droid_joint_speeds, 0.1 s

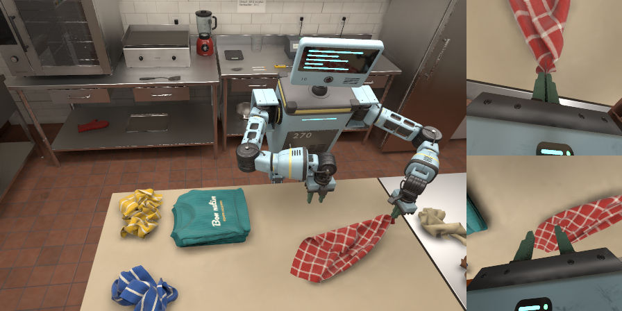R joints 102 26 -81 101 88 -98 75, 453 -87 1055, 2 0 -100, 0 100 0, 41. L joints 93 55 -88 98 -98 83 -46, 483 314 937, 1 0 -100, -100 1 -1, 2. Torso joints 488. Base. Camera 1193 -551 2004, -74 10 -67, 11 99 3

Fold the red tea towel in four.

[0.00, 0.01, 0.00, 0.00, 0.00, 0.00, 0.00, 0.63, -0.01, -0.09, 0.00, 0.12, -0.03, 0.03, 0.21, 1.00, 0.000, 0.018, 0.063, 0.01]
